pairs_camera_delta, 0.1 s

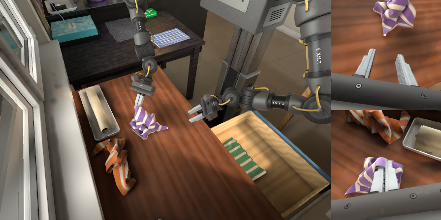R -138 -16 910, -32 94 11, -90 -33 26, 2. L 129 29 901, -76 43 49, -1 -76 65, 41. Camera 1606, -1 -65 -76

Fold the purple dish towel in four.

R: position x=-14 y=-10 z=+20 rotation rx=+1.9 ry=-4.1 rz=-6.3 grip=-2 | L: position x=+0 y=+0 z=+0
